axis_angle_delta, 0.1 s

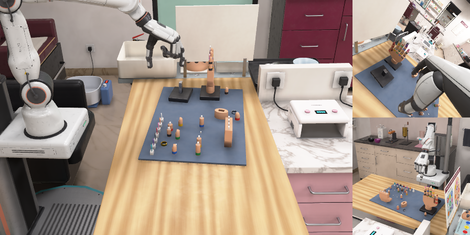R 548 164 221, 0 -1 -100, 99 15 0, 74, tips 22 0 177, 21 130 178, 9 62 106, -14 57 94, -30 55 85. Base. Camera 714 -1308 823, -8 86 -50, 100 8 -2

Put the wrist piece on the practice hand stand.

position: 4.1 -1.1 -1.7; rotation: 0.09 -0.07 0.99 8.6; gripper: 6.0; thumb: 0.0 1.0 0.0; index: 0.0 -1.2 0.0; middle: 0.0 0.0 0.0; ring: 0.0 0.1 0.0; little: 0.0 0.0 0.0
base: 0.0 0.0 0.0
